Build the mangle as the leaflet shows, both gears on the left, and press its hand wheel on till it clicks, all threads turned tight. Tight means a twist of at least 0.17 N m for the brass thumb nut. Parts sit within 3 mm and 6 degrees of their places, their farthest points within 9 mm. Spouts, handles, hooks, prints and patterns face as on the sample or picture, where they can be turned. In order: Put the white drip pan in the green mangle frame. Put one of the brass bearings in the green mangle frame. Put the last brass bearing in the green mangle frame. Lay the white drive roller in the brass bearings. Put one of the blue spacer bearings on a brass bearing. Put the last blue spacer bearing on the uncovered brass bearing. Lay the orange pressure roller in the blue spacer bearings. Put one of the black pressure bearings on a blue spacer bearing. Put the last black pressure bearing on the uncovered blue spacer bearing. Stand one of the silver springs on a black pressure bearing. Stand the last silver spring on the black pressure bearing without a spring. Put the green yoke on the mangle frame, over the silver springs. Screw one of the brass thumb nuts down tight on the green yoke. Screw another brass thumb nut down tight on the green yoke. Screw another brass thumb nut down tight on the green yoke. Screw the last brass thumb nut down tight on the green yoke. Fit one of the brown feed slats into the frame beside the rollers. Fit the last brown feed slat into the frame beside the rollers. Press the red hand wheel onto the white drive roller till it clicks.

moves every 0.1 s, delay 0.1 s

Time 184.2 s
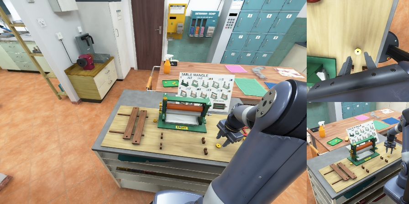C541 R598648337499600500527500404039e564534283

R500509500
R500518500
R500524499
R500524499
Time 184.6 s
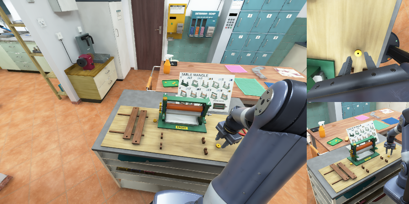C541 R598653337499600500527500404039e565535285

R500519499
R500512500
hold
R500501499
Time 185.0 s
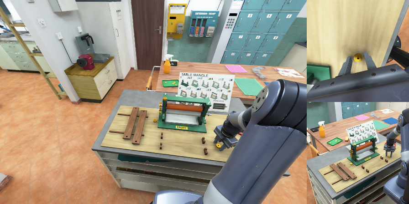C541 R598661337499600500527500404039e568538290

R500500499500500500479
hold
hold
hold
